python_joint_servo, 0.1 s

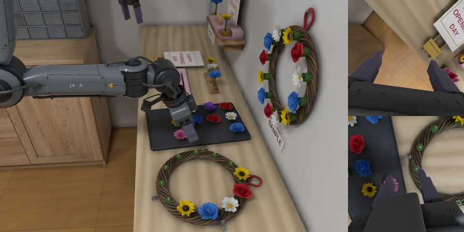R joints -20 1 7 107 2 -66 8, 382 -320 86, 35 -10 -93, -28 -96 0, 52. L joints 35 64 -54 94 -67 -20 -58, 445 405 176, 14 -7 -99, 27 -96 11, 94. Torso joints 616. Base. Camera 74 -872 644, 33 71 -62, 91 -41 0
right.servo_j([-0.352, 0.011, 0.121, 1.866, 0.039, -1.147, 0.143])
right.gripper.move(0.052)
left.servo_j([0.616, 1.116, -0.937, 1.633, -1.161, -0.355, -1.004])
left.gripper.move(0.094)
torso.move(0.616)
base.move(0.000, 0.000, 0.000)

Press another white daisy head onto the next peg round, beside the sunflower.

right.servo_j([-0.286, 0.082, -0.084, 1.819, 0.220, -1.169, 0.167])
